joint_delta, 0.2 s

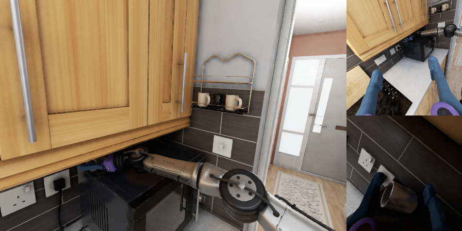R joints 102 14 -126 27 9 11 -86, 884 -229 43, 94 32 -15, 35 -88 33, 91. L joints 37 67 40 122 -63 85 7, 315 355 214, 69 -70 -19, -71 -70 0, 100. Torso joints 300. Camera 306 40 332, 59 -78 -20, -79 -61 5

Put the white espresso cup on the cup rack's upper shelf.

R517503457518519502581500
